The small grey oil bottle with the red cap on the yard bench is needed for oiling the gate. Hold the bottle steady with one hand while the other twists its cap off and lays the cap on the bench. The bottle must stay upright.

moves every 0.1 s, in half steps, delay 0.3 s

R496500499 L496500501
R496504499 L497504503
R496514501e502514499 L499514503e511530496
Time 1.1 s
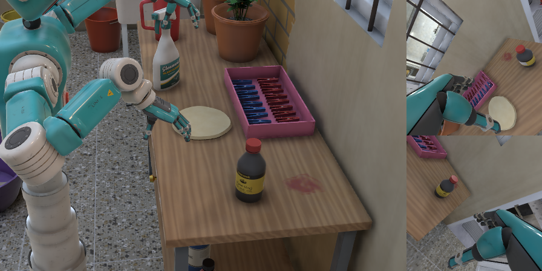C534 R484641469500600500599500515063t510492581i514569582m503570583r492570580l481569568e430625432 L489617550500600500401500485063t510508581i514431582m503430583r492430580l481431568e446604589

R496530501e504532501 L499530503e519554494
R496544499e507558502 L499544503e519564494
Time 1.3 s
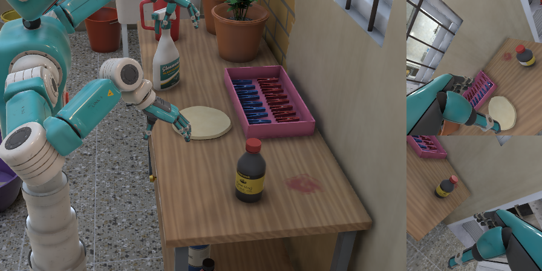C534 R484641469500600500599500515063t510492581i514569582m503570583r492570580l481569568e430626432 L488618550500600500401500485063t510508581i514431582m503430583r492430580l481431568e446604589

R496554499e512576505 L496552501e516568497
R494552500e510570505 L496552501e516566497
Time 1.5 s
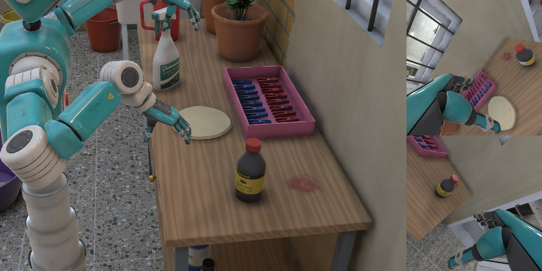C534 R484643469500600500599500515063t510492581i514569582m503570583r492570580l481569568e431627432 L489620550500600500401500485063t510508581i514431582m503430583r492430580l481431568e446606589

R494540500e507550502 L496542501e511554496
R494540500e507546502 L496540501e511552494
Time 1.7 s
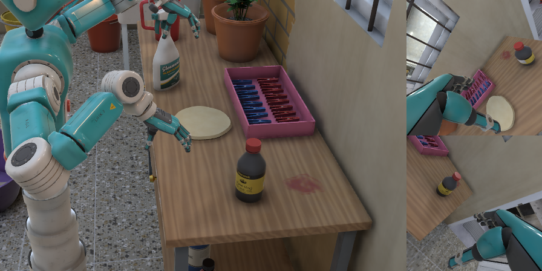C534 R485648469500600500599500515063t510492581i514569582m503570583r492570580l481569568e432633432 L489625550500600500401500485063t510508581i514431582m503430583r492430580l481431568e448613589

R496542501e507550502 L497542503e511556494
R496544501e507550502 L497544503e513558494
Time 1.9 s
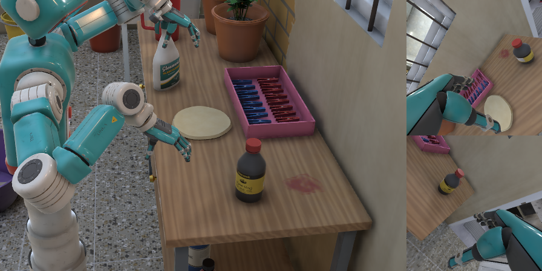C534 R484654469500600500599500515063t510492581i514569582m503570583r492570580l481569568e433642432 L489631550500600500401500485063t510508581i514431582m503430583r492430580l481431568e450620589

R496544501e507550502 L496544501e513558494
R496546499e507554502 L496544501e513556494
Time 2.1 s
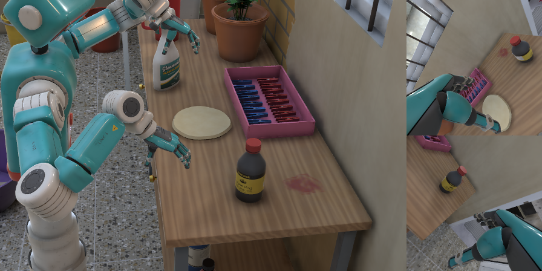C534 R484658469500600500599500515063t510492581i514569582m503570583r492570580l481569568e433647433 L489635550500600500401500485063t510508581i514431582m503430583r492430580l481431568e451626588

R496540499e507548502 L496540501e510548497
R494528500e504532499 L496528501e505536496
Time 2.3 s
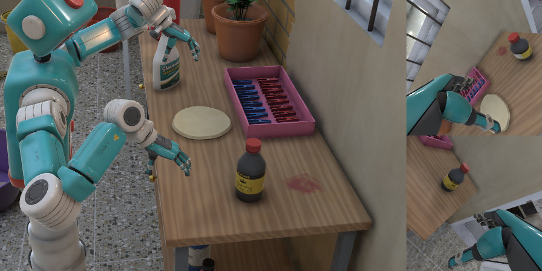C534 R484663469500600500599500515063t510492581i514569582m503570583r492570580l481569568e434653433 L489640550500600500401500485063t510508581i514431582m503430583r492430580l481431568e452632588

R494514500e504514499 L494512502e503518497
Re499502498
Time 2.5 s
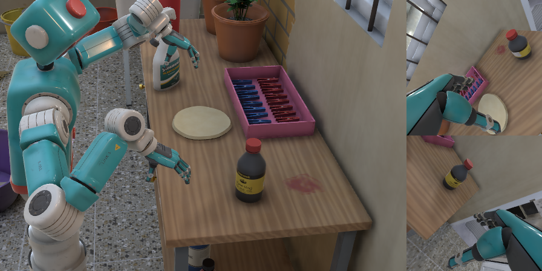C534 R484668469500600500599500515063t510492581i514569582m503570583r492570580l481569568e435659433 L489645550500600500401500485063t510508581i514431582m503430583r492430580l481431568e453638588

R496498501
hold
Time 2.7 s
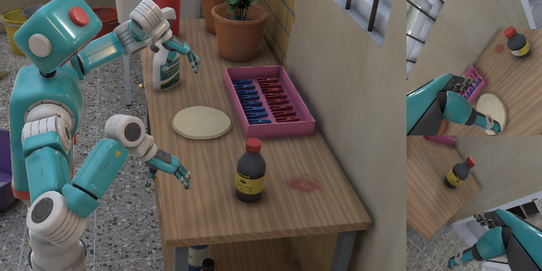C534 R484671469500600500599500515063t510492581i514569582m503570583r492570580l481569568e435663433 L489647550500600500401500485063t510508581i514431582m503430583r492430580l481431568e454642587

hold
hold
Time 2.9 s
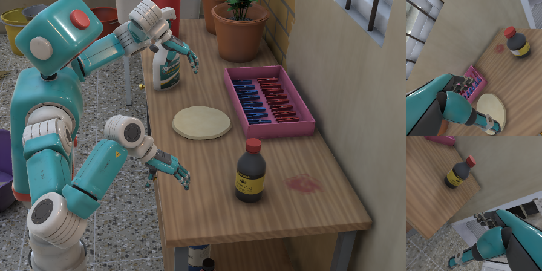C534 R484671469500600500599500515063t510492581i514569582m503570583r492570580l481569568e435664433 L488647550500600500401500485063t510508581i514431582m503430583r492430580l481431568e454642587

Lt500501500i500498500
Lt500506498i500493497m500495498r500498499l500499500
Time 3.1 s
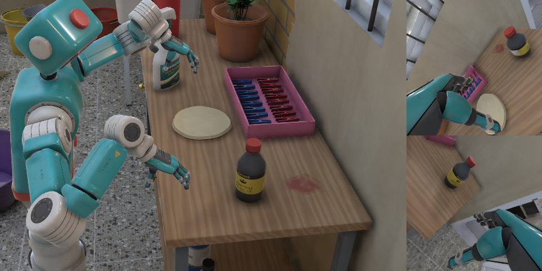C534 R484671469500600500599500515063t510492581i514569582m503570583r492570580l481569568e435663433 L488647550500600500401500485063t510508581i514431582m503430583r492430580l481431568e454642587

Lt499512493i500487492m500489494r500492496l499496497
Lt500514490i500485490m500486491r500489494l499491493
Lt499511491i500488491m500487491r500485490l498487488
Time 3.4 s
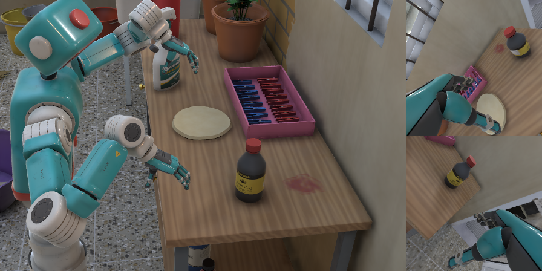C534 R484671469500600500599500515063t510492581i514569582m503570583r492570580l481569568e435663433 L488647550500600500401500485063t510508581i514430582m503430583r492430580l481431568e454642587

Li500494494m500492493r500490492l499490490
Lt501503497i500496495r500494495
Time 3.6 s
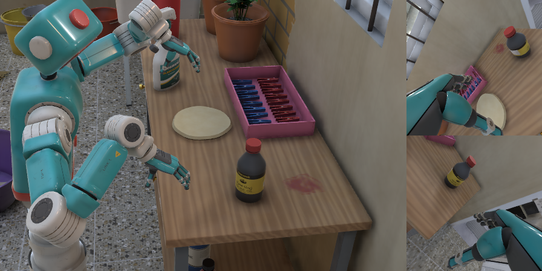C534 R484671469500600500599500515063t510492581i514569582m503570583r492570580l481569568e435663433 L488647550500600500401500485063t509516577i514422578m503423579r492425578l481430567e454642587

Lt501501499i500497496r500498498
Li500497496r500499499
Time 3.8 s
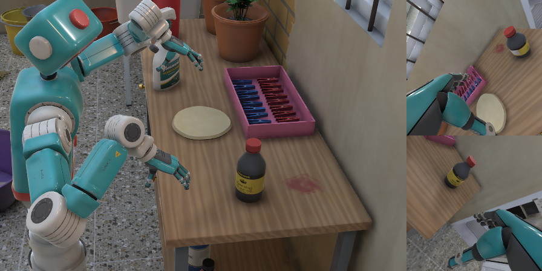C534 R484671469500600500599500515063t510492581i514569582m503570583r492570580l481569568e435663433 L488647550500600500401500485063t509523571i514416574m503414573r492416572l480422560e454642587

Li500498497l499498497
R501500504501500497500t500505501i500495501m500495500r500495500l500497502 L500504500497500499500t500499502i500500499m500502503r500502502l500499499
R509502510508500491500 L507512496491498497500i500500499
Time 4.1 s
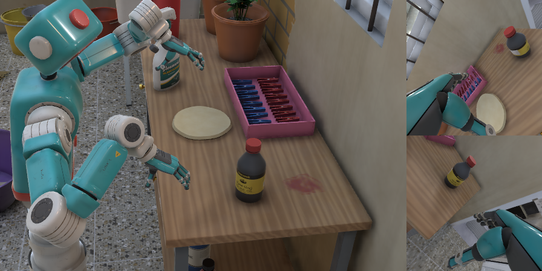C534 R484671469500600500599500515063t510492581i514569582m503570583r492570580l481569568e435663433 L488647550500600500401500485063t510524570i514414573m503412570r492412569l480420558e454642587

R522502518514500485500t500506500i500494500m500495500r500495500l500496502 L516524491481494491500t500499501i500500499m500502502e496516514
R537502530520500477500t500503500i500499500m500499500r500496500l500497502e510512505 L525538486469490487500i501499498e492522521
R548498539521500474500t500516501i500492501m500495500e522510510 L532548482462488485500i501498498e496538520
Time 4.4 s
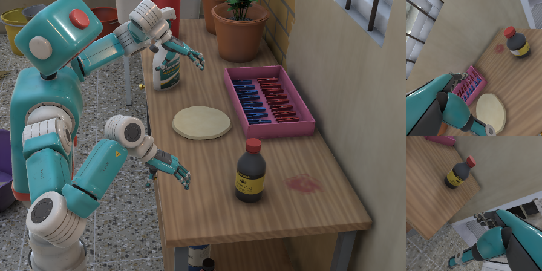C534 R484671469500600500599500515063t510494582i514568583m503569583r492569580l481568568e435663433 L489648550500600500401500485063t510524571i513415573m503413571r492412569l480419557e454643587

R552494544517500480500t500506501i500497500m500498500e544516520 L536552480460488485500i500498497
R554490544513504488500t500498499i500501499 L535554478459486484500i500498497
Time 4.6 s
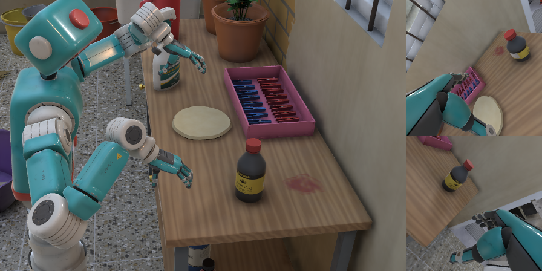C534 R487671471505600505599494514057t510498582i514564583m503565583r492565580l481565569e436665433 L491650548503600493401502483063t510523572i513416574m503414573r492414571l480419557e454644589

R557486549507508496500t500493499i500503499 L537558478457486482500i500498497
R557482553501514504500 L537560478454486481500i500498497
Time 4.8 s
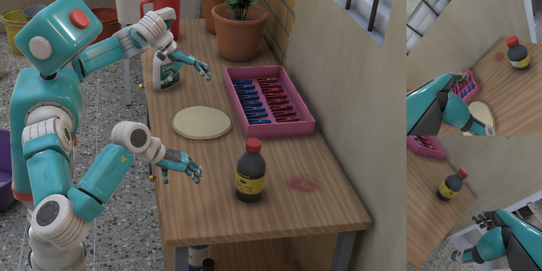C534 R493671475515598513598484513051t510502583i514562583m503564583r492563580l481563570e438666434 L494655546509598480402504479063t510523572i514416574m503415573r492414571l480419557e453648591

R557478555497520509500 L539560477454486481500i500498498
R557476555494526514500 L539560477457486482500i500498498
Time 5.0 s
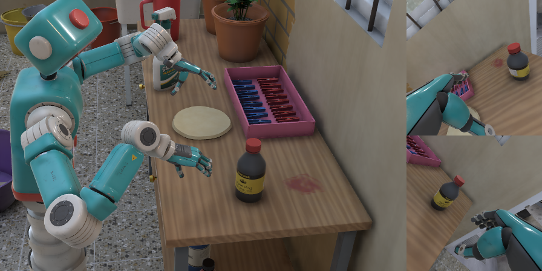C534 R499670480519596518597478511046t510505583i514560583m503562583r492562580l482562571e444668437 L499661543515593466404506473063t510523572i514416574m503415573r492414571l480419557e453654592

R558476557491528518500 L538560475457486482500i500498498
R556478558491528518500 L538558473454486481500i500498497
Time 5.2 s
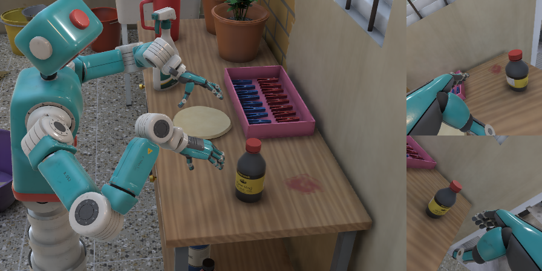C534 R506669485519597518598480507051t510501582i514562583m503562583r492562580l482562571e454670444 L503667540523585452406507467063t510523572i514416574m503415573r492414571l480419557e452661593

R555480556490528516500 L539558471454486481500i500498497
R555482554490526514500 L539556471457486482500i500498497
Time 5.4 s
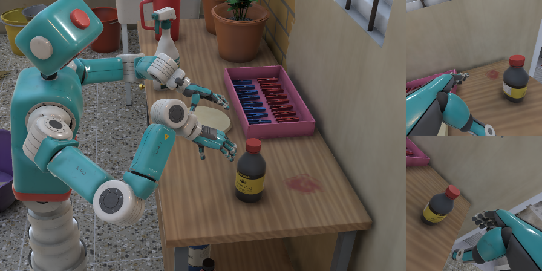C534 R512666491515598514599485498052t510500582i514562583m503562583r492562580l482562571e463668453 L508673537531574441408508461063t510523572i514416574m503415573r492414571l480419557e451669592

R554488552489520512500 L538554469459486482500i501498498
R549494548490514509500 L533546473462488485500i501498498
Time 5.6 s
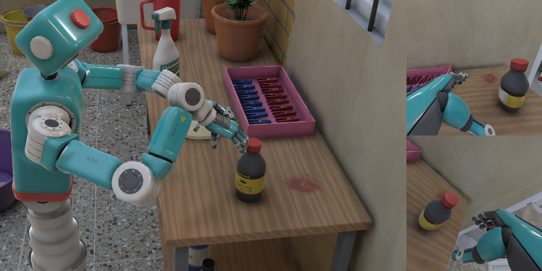C534 R518664497510599510599492488052t510500582i514562583m503562583r492562580l482562571e470664464 L513679534539561431411506455063t510523572i513416574m503415573r492414571l480419557e450677589

R536500533 L524534478471492488500i500498498
R521502519499504503500 L514522485482494491500i500498497
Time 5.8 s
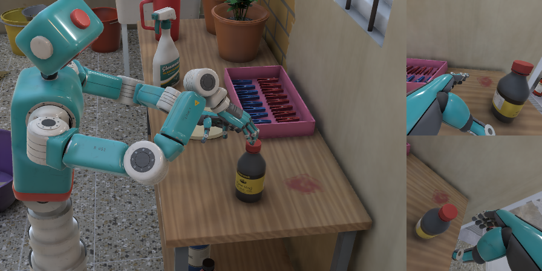C534 R525662502505600505598496478052t510500582i514562583m503562583r492562580l482562571e473658474 L517685531546546424414504450063t510523572i513416574m503415573r492414571l480419557e449684585

R509502508 Li500498497
R498502501500500500500 L499500498i500498497
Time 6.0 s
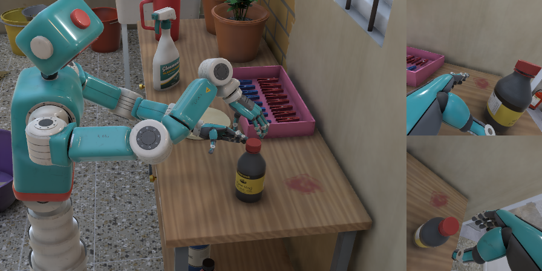C534 R530661508501600501596499473052t510500582i514562583m503562583r492562580l482562571e474652484 L522690528552532421416501446063t510523572i514416574m503415573r492414571l480419557e447691578

L497498499500500500500i500498498
Li500498498
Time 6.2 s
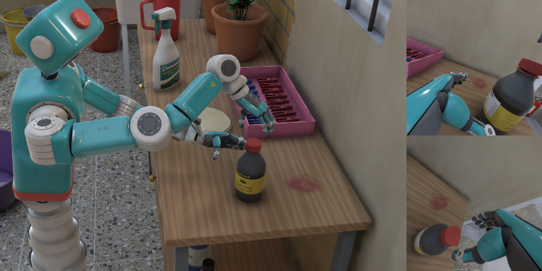C534 R533662510500600500596500472052t510500582i514562583m503562583r492562580l482562571e474649489 L524693526555525420417500444063t510523572i514416574m503415573r492414571l480419557e446694574

Li500498498
hold
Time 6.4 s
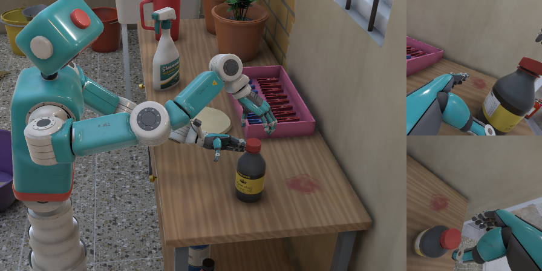C534 R534662511500600500596500472052t510500582i514562583m503562583r492562580l482562571e474648490 L524693526555524420418500443063t510523572i514416574m503415573r492414571l480419557e446694573

hold
hold
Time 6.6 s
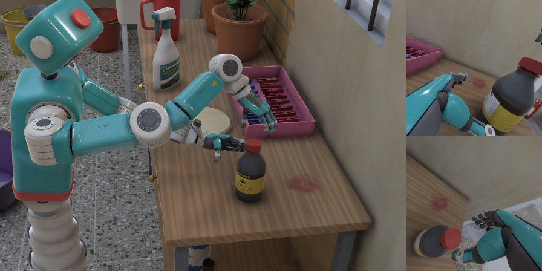C534 R534662510500600500596500472052t510500582i514562583m503562583r492562580l482562571e474649490 L524693525555524420418500443063t510523572i514416574m503415573r492414571l480419557e446694573

hold
hold
Li500498498
Li500499498
Li500499498
Li501498497
Li501498497
Li500498497
Li500498497
Li500498497
Li500498497
Li500498497
Li500498498
Li500498498
Li500498498
Li500498497
Li501498497
Li501498497
Li500498498
Li500498498
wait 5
Li500498498
Li500499498
Li500499498
Li500498497
Li500498497
Li500498497
hold
Li501498497
Li501498497
Li500498497
Li500498498
Li500498498
Li500498498
Li500498497
Li500498497
Li500498497
Li500498498
Li501498498
Li501498498
Li500498497
Li500498497
R494500500500504500500 L501498496i500498497
R494504500500508500500 L505500488i500498498e511490488
R496508499500514500500 L514504477i500498498e517486474
R496514499500522500500 L524506463e523486455
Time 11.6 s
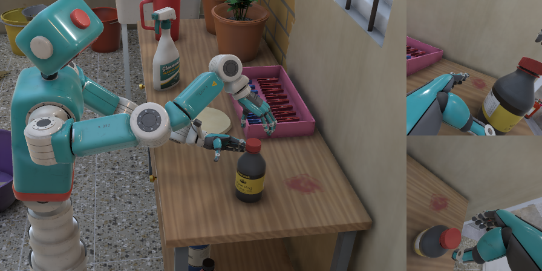C534 R534662510500600500596500472052t510500582i514562583m503562583r492562580l482562571e474649490 L524693525555524420418500443063t510523572i514416574m503415573r492414571l480419557e446694573

R494518500500528500500 L530510455e525484440
R494518500499532498500 L531508452e526476435
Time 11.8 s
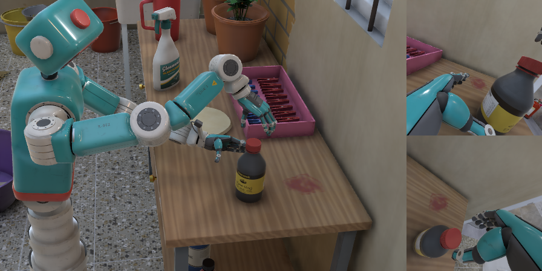C534 R534662510500600500595500469052t510500582i514562583m503562583r492562580l482562571e474648491 L525693524555524420418500443063t510523572i514416574m503415573r492414571l480419557e447694572

R494514500499528498500 L527506458e524470442
R491510499500520500500 L518504469e520472456
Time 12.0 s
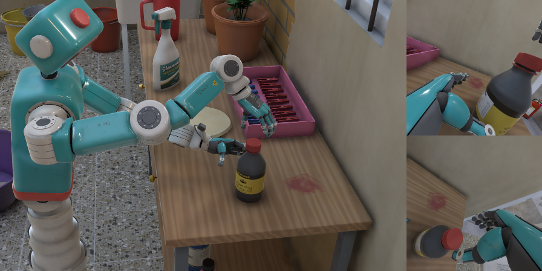C534 R534664511500600500593500462052t510500582i514562583m503562583r492562580l482562571e473648492 L527694520555524420418500443063t510523572i514416574m503415573r492414571l480419557e449692568

R491506499500510500500 L507502483i500498498e512480471
R491504499500504500500 Li500499498
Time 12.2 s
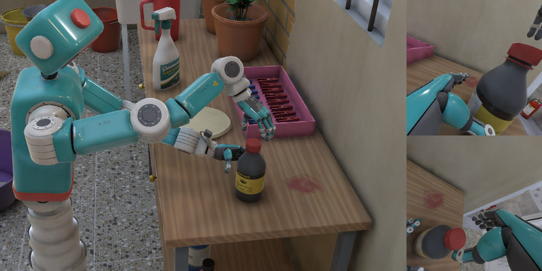C534 R534666511500600500588500452052t510500582i514562583m503562583r492562580l482562571e473648495 L531695515555524420418500443063t510523572i514416574m503415573r492414571l480419557e452690561

Li500499498
Li500498497
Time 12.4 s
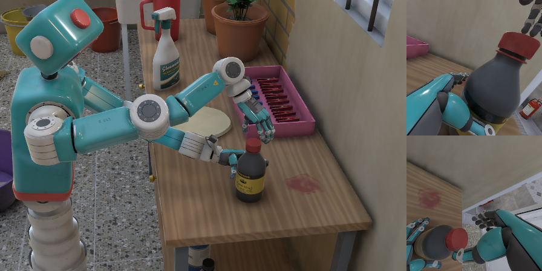C534 R534667511500600500583500445052t510500582i514562583m503562583r492562580l482562571e472648497 L534696512555524420418500443063t510523572i514416574m503415573r492414571l480419557e453688556

L496498501i500516508m500505504r500506504l501504504
Li500518508
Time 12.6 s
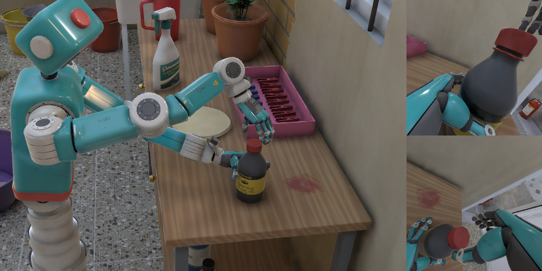C534 R534667511500600500582500443052t510500582i514562583m503562583r492562580l482562571e472647498 L534696511555524420418500443063t510523571i514416574m503415573r492414571l480419557e454687555

Lm500506504r500506504l501504504
Li501504501m500506504r500506503l500504504
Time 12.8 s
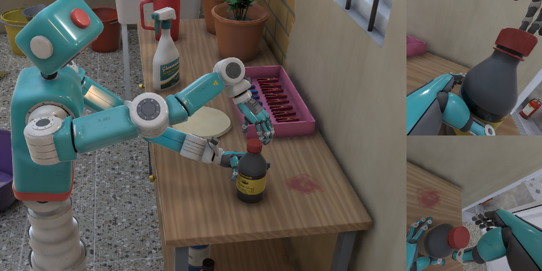C534 R534667511500600500582500443052t510500582i514562583m503562583r492562580l482562571e472647498 L534696511555524420418500443063t510523571i513416575m503415573r492414571l480419557e454687555

Li500498499m500506503r500505503l500504504
Lm500506503r500505503l500504503
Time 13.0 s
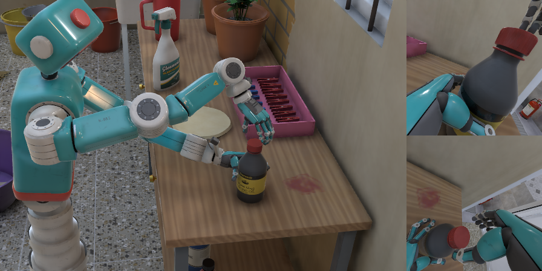C534 R534667511500600500582500443052t510500582i514562583m503562583r492562580l482562571e472647498 L534696511555524420418500443063t510523571i513430582m503418576r492419574l481422560e454687555

Lm500506503r500504503l500505504
Lr500505503l500507505
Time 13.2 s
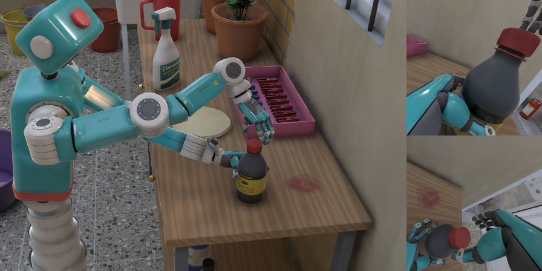C534 R534667511500600500582500443052t510500582i514562583m503562583r492562580l482562571e472647498 L534696511555524420418500443063t510523571i514434583m503422578r492422576l481424562e454687555

Lm500505502r500505502l500505503
Lm500505501r500506501l500504502
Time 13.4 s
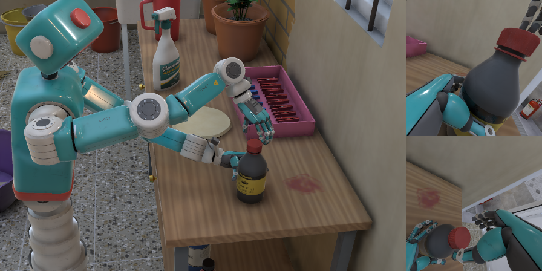C534 R534667511500600500582500443052t510500582i514562583m503562583r492562580l482562571e472647498 L534696511555524420418500443063t510523571i513432583m503425580r492425577l481427564e454687555

Lm500505500r500505500l500504502
Lm500505500r500505500l500505502
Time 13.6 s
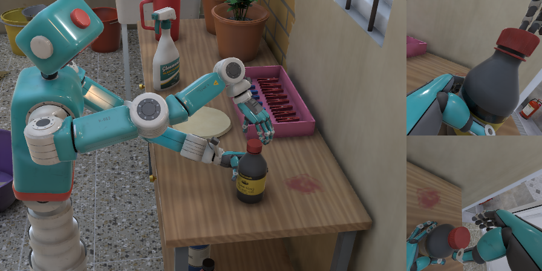C534 R534667511500600500582500443052t510500582i514562583m503562583r492562580l482562571e472647498 L534696511555524420418500443063t510523571i513432583m503429582r492428579l481430567e454687555

Lm500505500r500505500l500505502
Lm500505500r500505500l500505501
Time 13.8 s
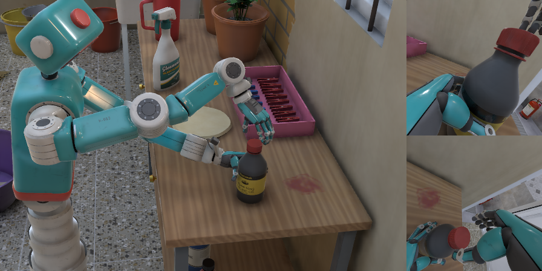C534 R534667511500600500582500443052t510500582i514562583m503562583r492562580l482562571e472647498 L534696511555524420418500443063t510524571i513432583m503432583r492431580l482434569e454687555

Lm500505500r500505500l500501500
Lm500502500r500505500l500499500
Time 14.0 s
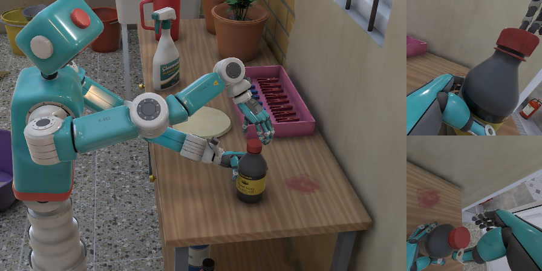C534 R534667511500600500582500443052t510500582i514562583m503562583r492562580l482562571e472647498 L534696511555524420418500443063t510523571i513432582m503435583r492435580l482438571e454687555

Lt500492505i500503501r500501500l500496499
hold
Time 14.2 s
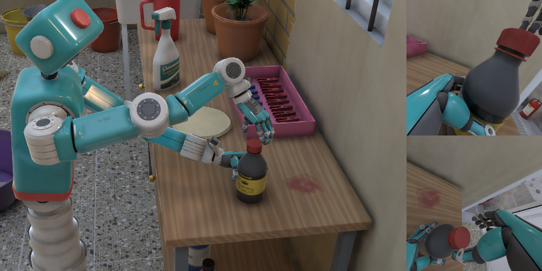C534 R534667511500600500582500443052t510500582i514562583m503562583r492562580l482562571e472647498 L534696511555524420418500443063t510523571i513432583m503437583r492438580l482441572e454687555

L494498502501500497500
L492500501504500492500t500496503m500504500r500502500
